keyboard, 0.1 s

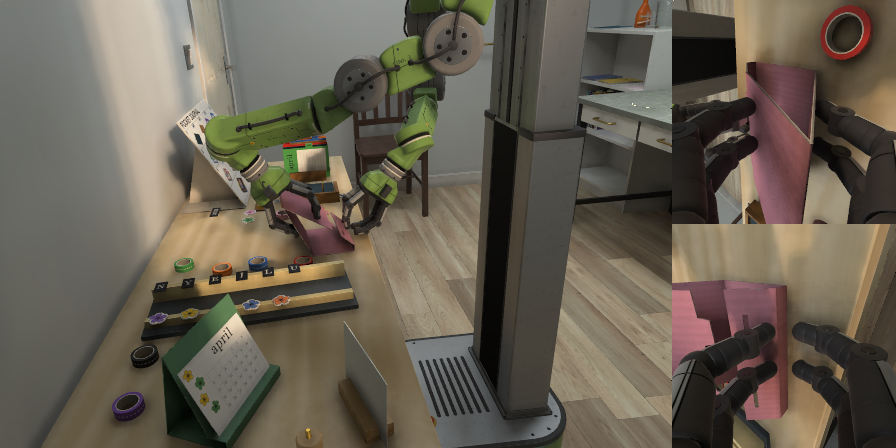R 7 478 1090, -63 77 -12, 75 64 14, 13, tips 19 -14 146, 18 15 146, -18 14 146, -18 -14 147. L -102 425 1009, 57 82 11, -80 58 -15, 46, tips 18 31 147, 18 -31 146, -18 -31 147, -18 31 146. Base. Camera 503, -3 40 92, 100 7 0

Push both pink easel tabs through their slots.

R> r2 s1 x4 thumb 0 4 -1 index 0 -5 -1 middle 0 -5 -1 ring 0 5 -1 L> x1
